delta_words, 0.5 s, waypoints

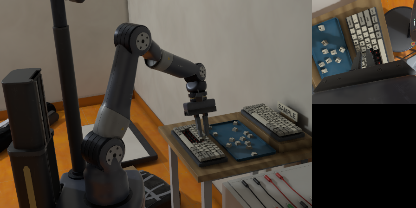R 132 756 1579, 10 94 -34, -95 -1 -30, 14. Camera 816, -2 37 93, 100 6 0

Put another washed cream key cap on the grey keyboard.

R right 1 down 10 near 2 ccw 1 close 3
